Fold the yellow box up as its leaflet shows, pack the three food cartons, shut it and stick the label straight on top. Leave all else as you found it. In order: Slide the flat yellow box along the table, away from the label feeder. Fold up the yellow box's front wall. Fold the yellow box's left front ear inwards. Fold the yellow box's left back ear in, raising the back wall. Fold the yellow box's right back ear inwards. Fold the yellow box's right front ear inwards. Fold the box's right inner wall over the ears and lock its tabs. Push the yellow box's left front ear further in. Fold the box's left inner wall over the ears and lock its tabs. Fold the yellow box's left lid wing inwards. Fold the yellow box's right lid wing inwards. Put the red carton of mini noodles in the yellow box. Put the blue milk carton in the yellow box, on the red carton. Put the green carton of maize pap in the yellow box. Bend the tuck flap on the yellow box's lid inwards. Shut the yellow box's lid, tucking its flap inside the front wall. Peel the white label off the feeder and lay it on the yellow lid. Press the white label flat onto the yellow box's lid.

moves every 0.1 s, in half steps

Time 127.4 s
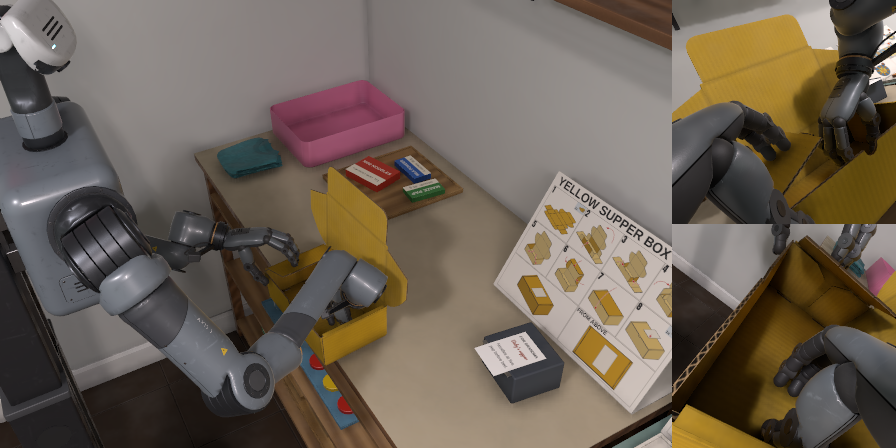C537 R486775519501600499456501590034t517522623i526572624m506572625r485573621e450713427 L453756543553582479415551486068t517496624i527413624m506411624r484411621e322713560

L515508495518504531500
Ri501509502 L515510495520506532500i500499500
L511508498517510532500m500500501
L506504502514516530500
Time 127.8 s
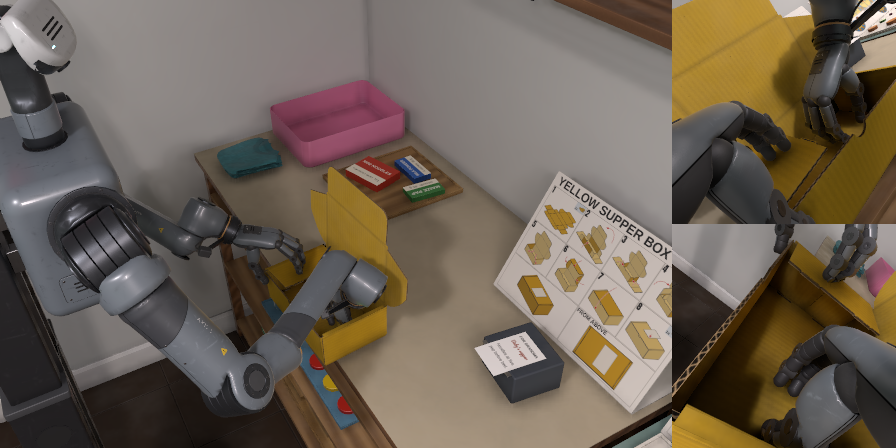C537 R486775518501600499456501590034t517522623i526572625m506573625r485573621e450713427 L454758542531594489405531496068t517496624i527412625m506411624r484411621e336705583

L502500508508522529500m500501501
Rm500498500 L498498511502526527500t499499500
R500524496 L497498512501528524500m500502500
L500498514503530518500m500503500
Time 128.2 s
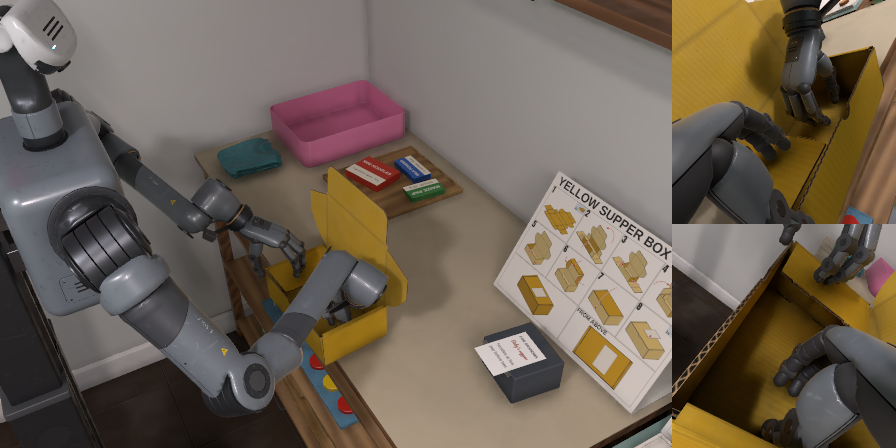C537 R486775518501600499456501590034t517522623i526572625m506572625r485573621e450713427 L452758544511599490402512515069t517496624i527412625m506409625r484411621e349692599

L505502515504532509500t499499500
Ri501508501 L510504514504534500500
L512506515507536497500t499499500
L515506517507538497500m500501499
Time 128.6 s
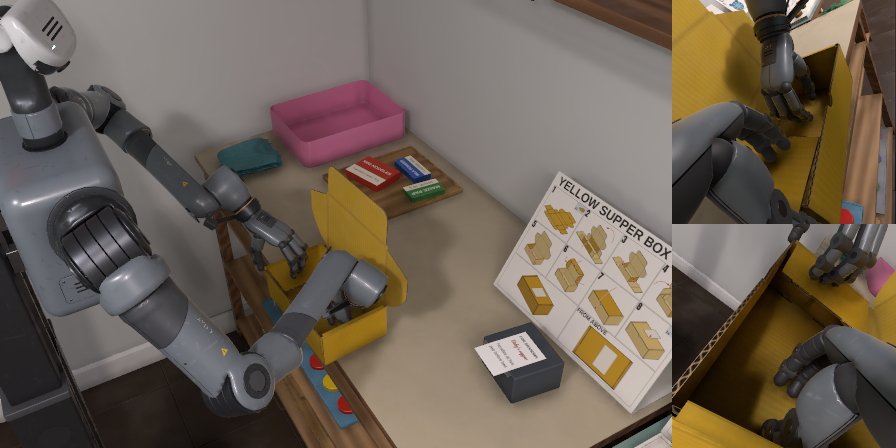C537 R486775518501600499456501590034t517522623i526573625m506571625r485573621e450713427 L452758546506600492409508540070t518498623i527412625m506412625r484411621e357682605

Rm500501500 L516506515505538496500t498496500e550444522
L516508512503536495500t500499500e550444518
Rm500502500 L519512512496532491500m500498500
L525518509485528486500m500498501
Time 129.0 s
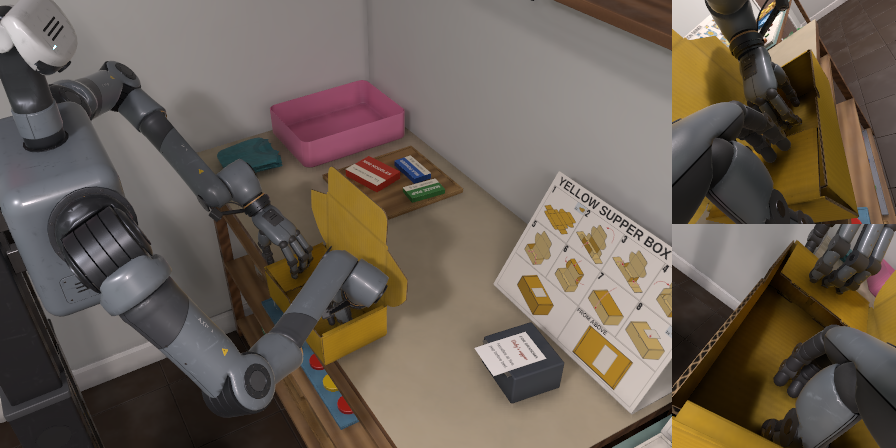C537 R486775518501600499456501590034t517522623i526573625m506571625r485573621e450713427 L455759549509599492423512563066t516495623i527412625m506413624r484411621e367670609

L529522507480526483500m500498501
Ri501507501 L533522512481526481500m500498501e608434486
L533520516481526481500e599462475
L525520509481526485500
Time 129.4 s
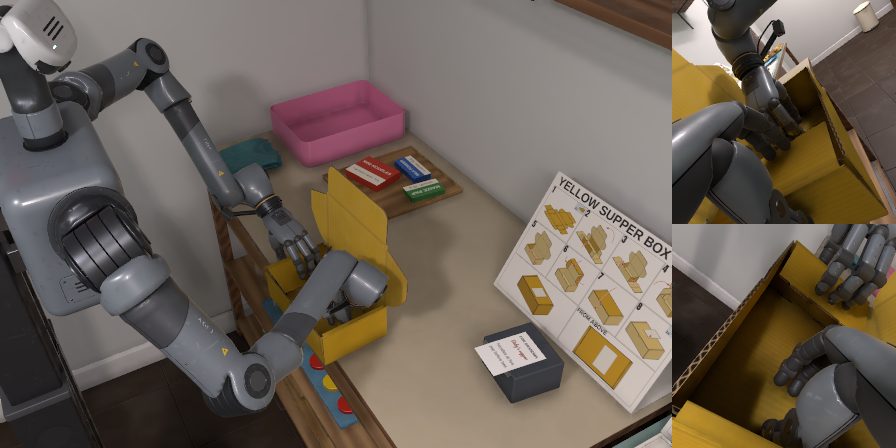C537 R486775518501600499456501590035t517522623i526573625m506572625r485573621e450713427 L461763551520595476440532574068t517495624i527412625m506410624r484411621e387658607

L517514504488516492500
Ri501506501 Lm500501501
hold
hold
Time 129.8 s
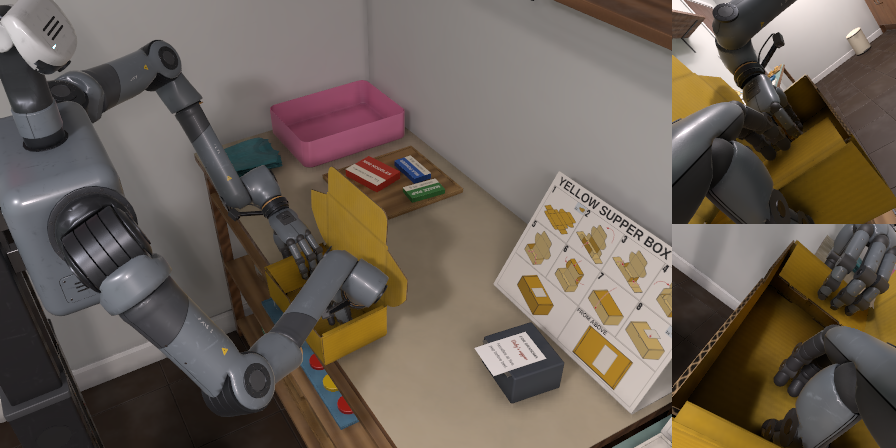C537 R486775518501600499456501590034t517522623i526573625m506572624r485573621e450713427 L462764552522593469447538576068t517495623i527411624m506410625r484411621e392658605

L499510494502502504500t500492500i500505500m500502499r500505500
L494516491506502506500
L495516492507502507500m500503499r500505500
L497514493509502508500t502493500i500505500m500503500r500504500
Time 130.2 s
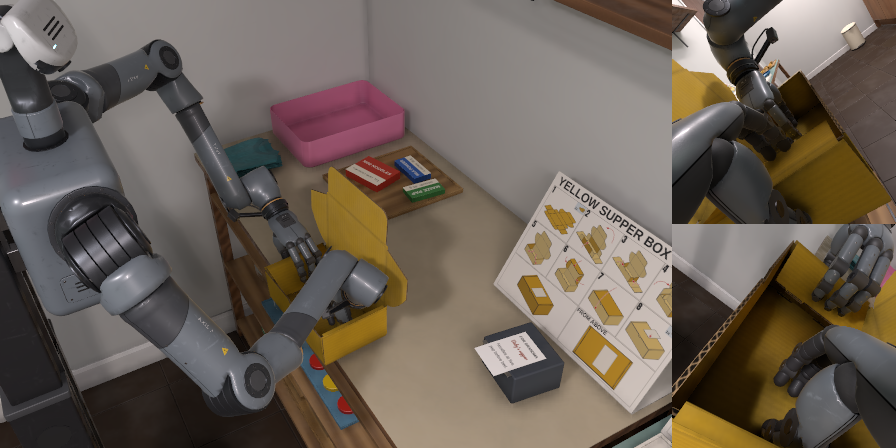C537 R486775519501600499456501590034t517522623i526572625m506572624r485573621e450713427 L462766552519594473446533578063t516492623i527413624m506411624r484415621e393658604

L499512494509502508500i500506500m500504500r500501500
L499512494509500508500t502494500r500501500
Ri501506501 L499512497507500507500t502494500i500506500m500503500r500501500
L499512497507502507500t502494500m500503500
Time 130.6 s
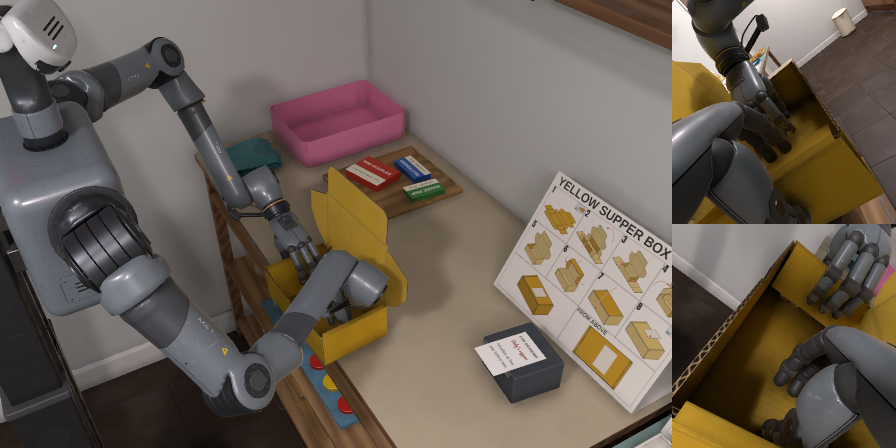C537 R486775518501600499456501590034t517522623i526573625m506572624r485573621e450713427 L461767552515597480445525579056t516488623i527416624m506414624r484417621e395656604

L499512497507502507500i500505500m500503500
L499510497507500507500t501495500i500505500m500503500r500501500
L501508498506500506500t501495500i500505500
L500506500506500506500t500495500i500505500m500502500
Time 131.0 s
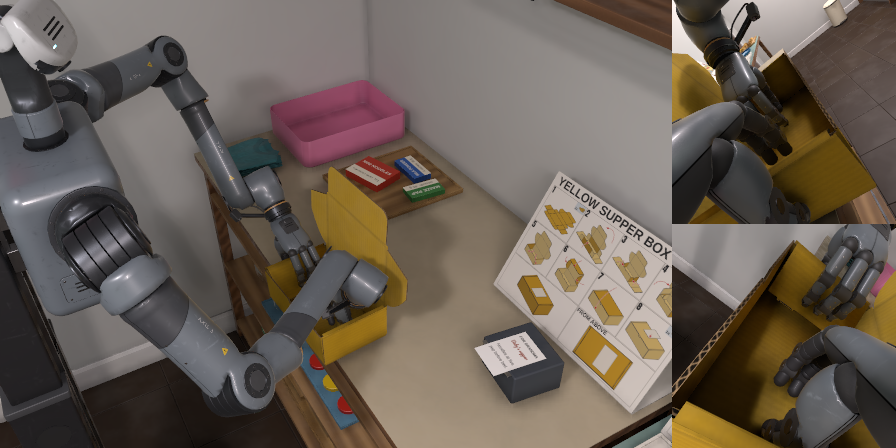C537 R486775519501600499456501590034t517522623i526572624m506572624r485573621e450713427 L461769552510598485444518581050t517485623i527420625m506417624r484418621e397655603

L501508503507500504500t500494500i500505500m500503500r500501500
Rm500501501 L501508503507500504500t500494500i500506500m500503500
Ri500505502 L501506503504500505500t501493500i500506500m500503500r500501500
L501506503504500505500t501493499i500507499m500504500r500501500
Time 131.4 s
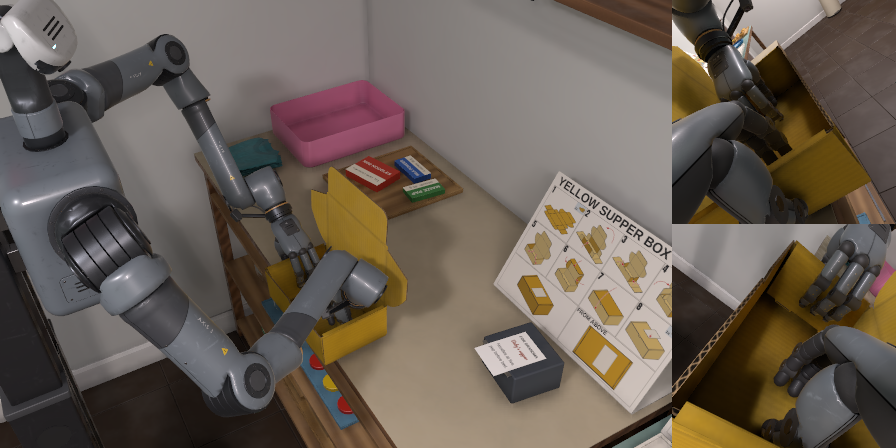C537 R486775518501600499456501590034t517522623i526573624m506572624r485573621e450713427 L460770552507599489443513582044t516481624i526422625m506420624r484418621e398654602

L501506503505500503500t501491499i500508499m500504500r500502500
L501506503505500503500t501491498i500509498m500505499
L501506503t501490498i500509499m500505499r500502500
Rm500502500 L503506502502502504500t501490498i500508499r500502500
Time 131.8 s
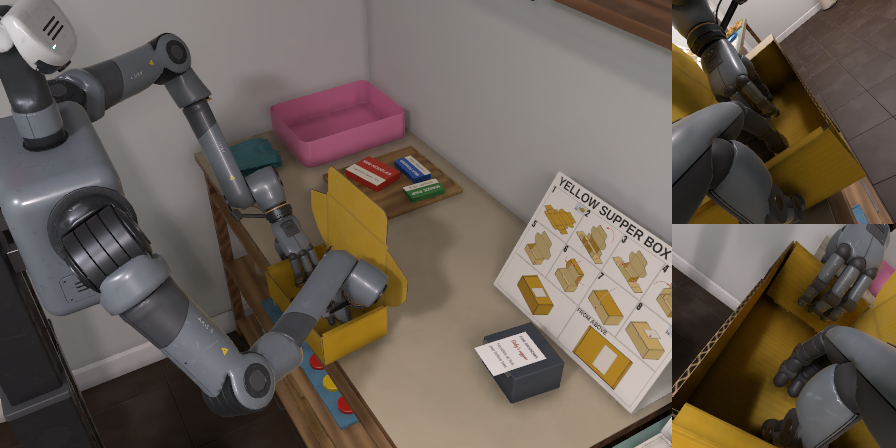C537 R486775519501600499456501590034t517522623i526572625m506572625r485573621e450713427 L459771553505600493443508582035t516477623i526427624m506425624r484420621e399654602

L503506502504500505500t501489498i500508499m500503500r500502500
L503504502507500504500t502488498i500508499m500503500r500502500
L502504501507500504500t501488498i500508499m500503500r500503500
L502504501505500503500t501487497i500509498m500504499
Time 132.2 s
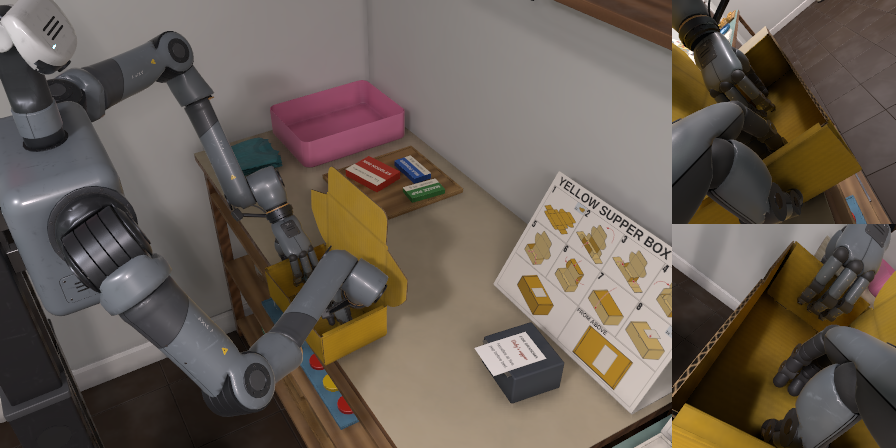C537 R486775519501600499456501590034t517522623i526571625m506573625r485573621e450713427 L459771554501600498443503582024t516471622i525432624m506429624r485423621e401652600

Ri501507500 L503504502503500502500t502487497i500509498m500504500r500503499
Rm500499500 L503504502t502486496i499509497m500504499r500503499
L503504502501500503500t502485496i499511497m500504499r500503500
L502504504t502484496m500504499r500502500
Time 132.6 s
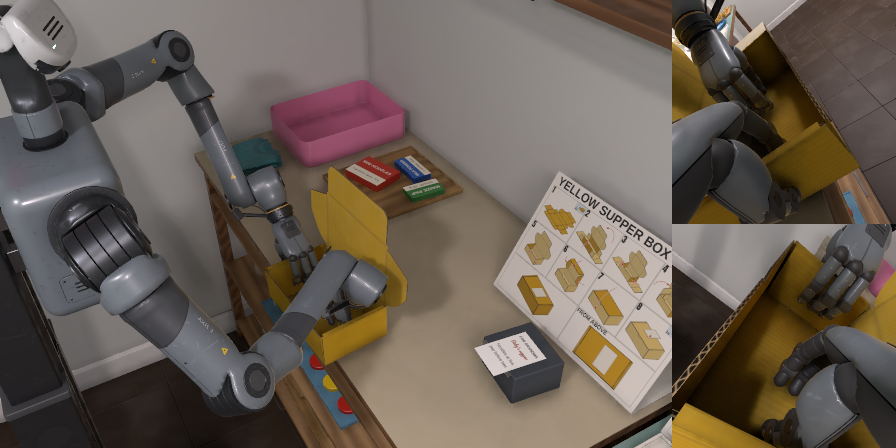C537 R486775519501600499456501590035t517522623i526572624m506573624r485573621e450713427 L459771554500600499443500582020t516469622i525434624m506432623r485427620e402651600

L501504506t502483495i499512497m500505499r500502500
Ri501507502 L501504506498502499500t503482495i499514497m500506499r500503500
R502524494m500498501 L500508504492502495500t503482494i499515496m500507498
L498514506485504490500t503480493i499516495m500508498r500503500
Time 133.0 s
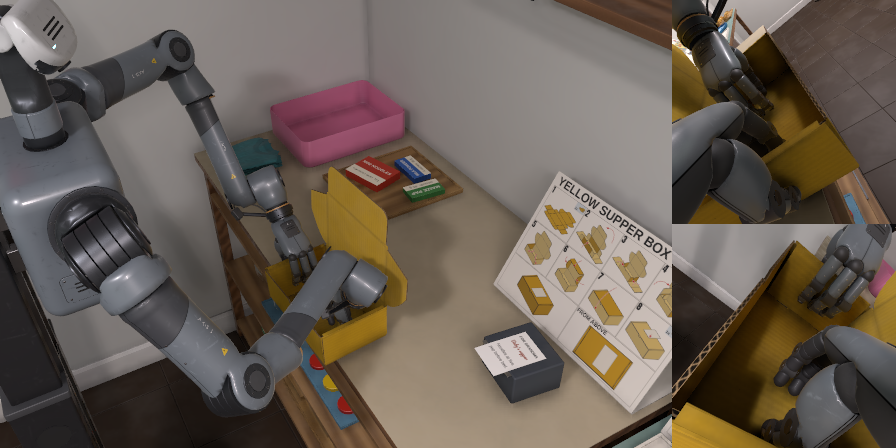C537 R486775519501600499456501590035t517522623i526572624m506574624r485573621e450713427 L458771554502600497444504583019t516468622i525433625m506432624r485430621e401652601

L498514506488502492500t503479493i499517495m500508498r500503500
L500512504495500497500
Rm500497500 Lt503478492i499519494m500509497r500504499
hold
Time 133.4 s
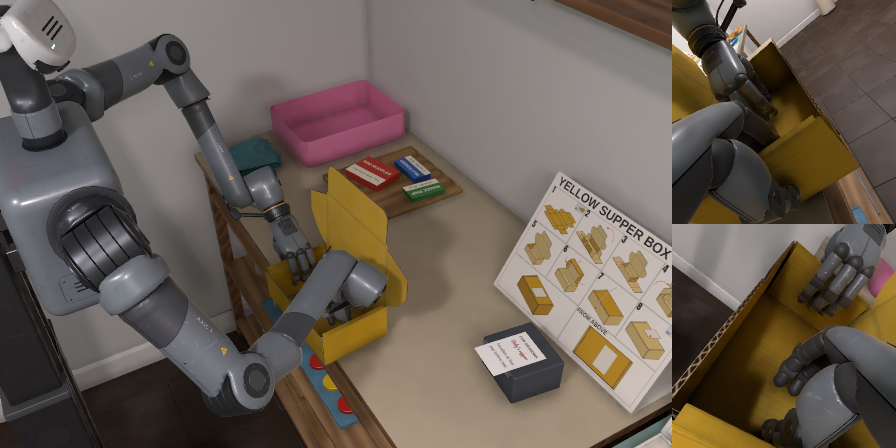C537 R486775519501600499456501590034t517522623i526572625m506573625r485573621e450713427 L458771555506599491445511583018t516467622i525434625m506432624r485431621e399654602

Lt503477491i499519493m500510496r500504499
L502512501t504476491i499518493
hold
hold
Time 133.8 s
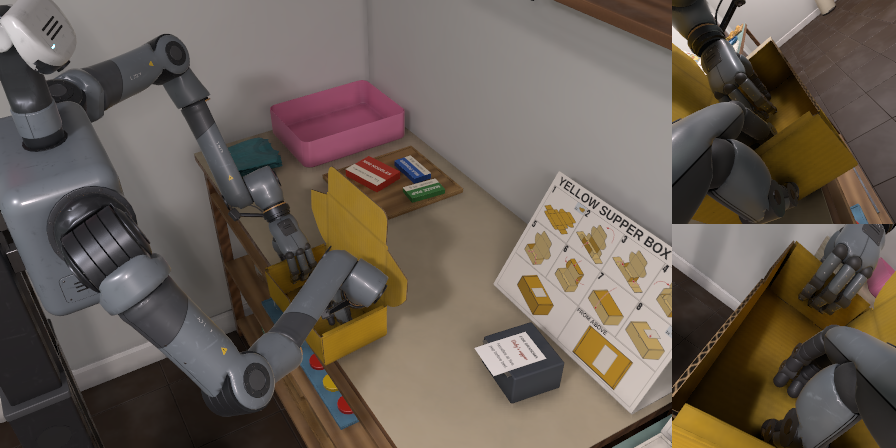C537 R486775519501600499456501590033t517522623i526572625m506571625r485573621e450713427 L458772555506599491444510583010t516464621i525439623m506437622r486435620e398654602

Lr500502500
Ri501508501 Lt503479492i499513496m500504500r500502500
Rm500501500
Lm500504499r500502500
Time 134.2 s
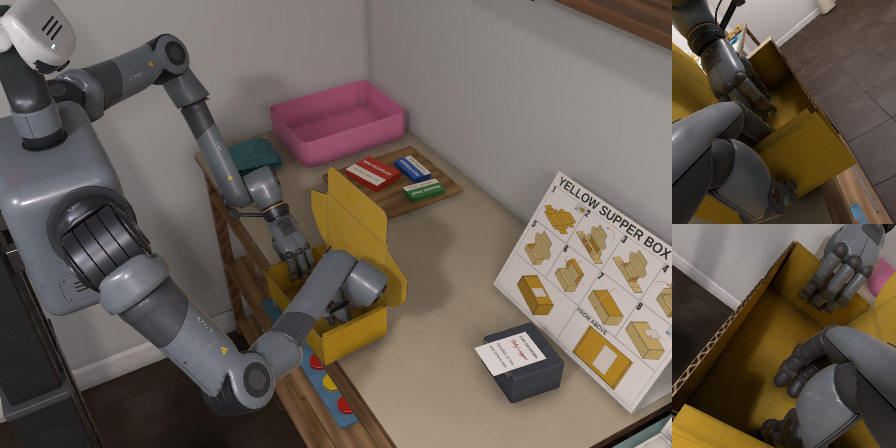C537 R486775519501600499456501590033t517522623i526572624m506571624r485573621e450713427 L458772556506599491444510582005t515462621i525442623m506440622r486437620e398654602

Ri501508501 Lt504479491r500502500
Lr500502500
Ri501508502 Lr500502500
Rm500501501
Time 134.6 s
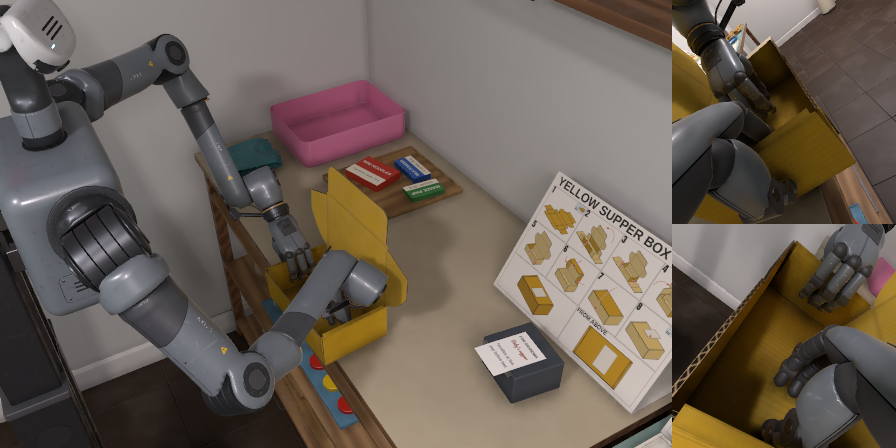C537 R486775519501600499456501590034t517522623i526572624m506571624r485573621e450713427 L458772556506599491444510582004t515462621i525442623m506440622r486438620e398654602

L508510495497502501500
Ri501509502 L506514494490504501500r500503499
Rm500502500 L505518496483504501500
L503524495478506500500t505477490m500503499e508532491
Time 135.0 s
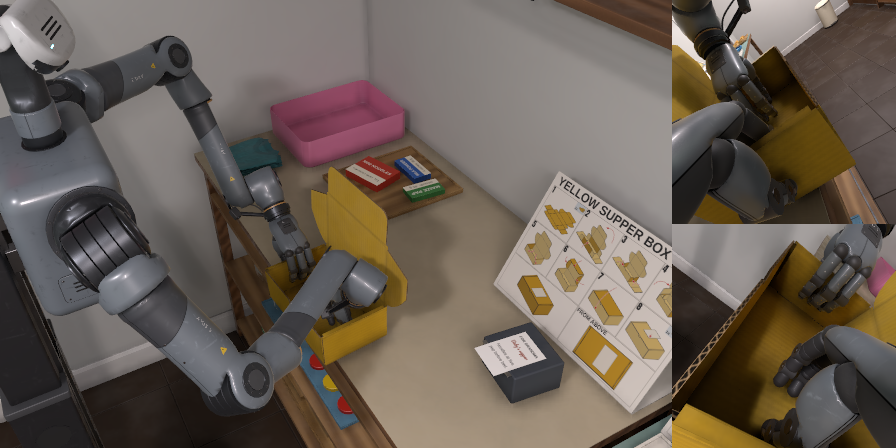C537 R486775519501600499456501590034t517522623i526572625m506572625r485573621e450713427 L458772556506599485446516582004t516461621i525442623m506440622r486439620e400654601

R500526496m500501500 L503528495478506500500e502546494
L503528492
Ri501509501m500499500 L502526489493502503500
hold
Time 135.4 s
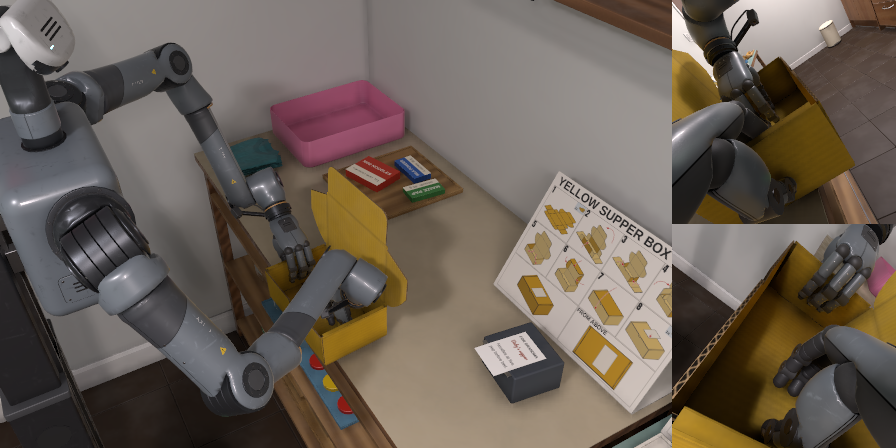C537 R486775519501600499456501590034t517522623i526571625m506573625r485573621e450713427 L457773556506597475448524582003t516460620i525441624m506439622r486439620e400658601

hold
Ri501510501
hold
Le483534504
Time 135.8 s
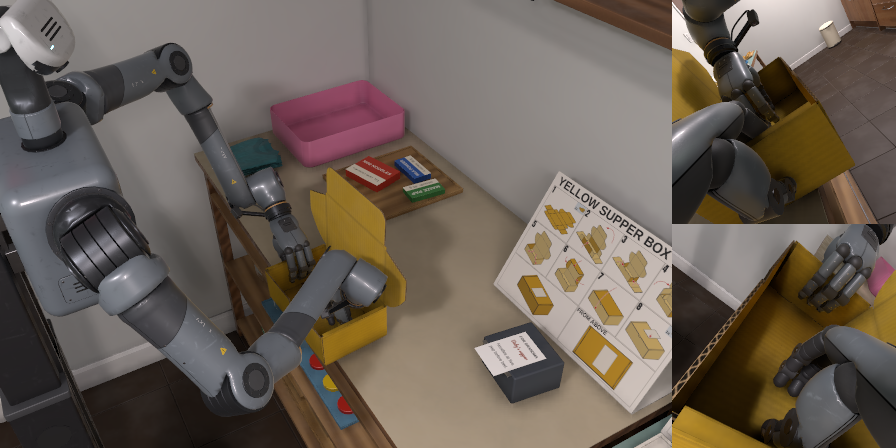C537 R486775519501600499456501590034t517522623i526572625m506573625r485573621e450713427 L457773556506597475448524582003t516460620i525441624m506439622r486439620e400658601

Ri501510501 L503526488e465548511
Le467550507
Le469550504
Le470550502
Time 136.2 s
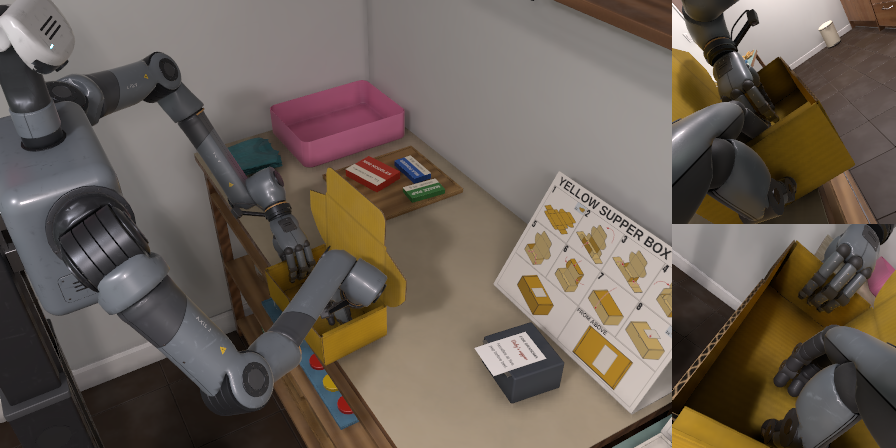C537 R486775519501600499456502590034t517522623i526571624m506572624r485573621e450713427 L458773556506597475448524582003t516460620i525441624m506439622r486439620e392665604

Ri501511501m500499500 L502526489e469552500
Le472550496
Le473550494
Le474550493
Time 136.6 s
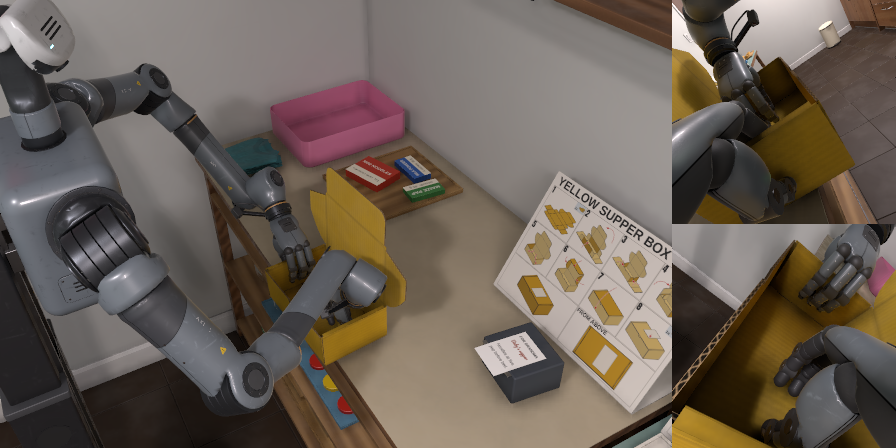C537 R486775519501600499456502590034t517522623i526572624m506573624r485573621e450713427 L458773556506597475448525582003t516460620i525441624m506439622r486439620e385672605

R502526494i501511502
hold
hold
L501520491t503485494i499510496m500503499r500502500
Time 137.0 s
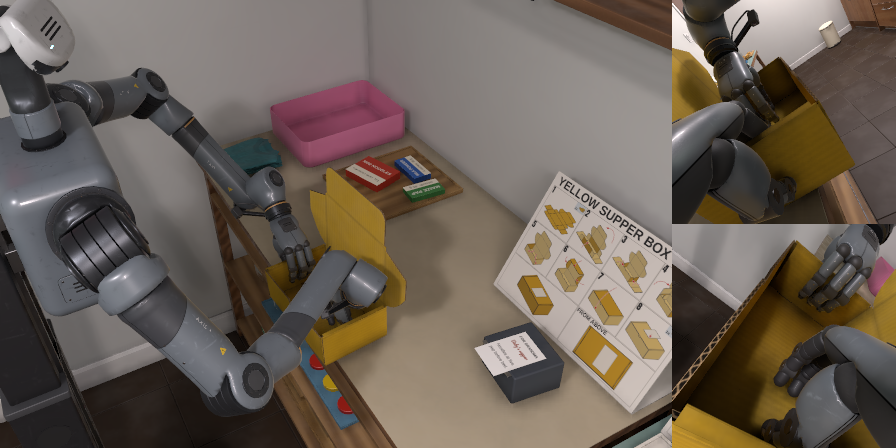C537 R486775518501600499456501590034t517522623i526572624m506572624r485573621e450713427 L458773556506597475448525582003t516460620i525441624m506439623r486439620e383674605

L502512494t501496499i500503499m500501500r500501500
L502506497t500501500i500499500m500499500r500499500
L502502497t500501500i500499500m500499500
L501500498500500500500t500501500i500498500m500498500r500498500
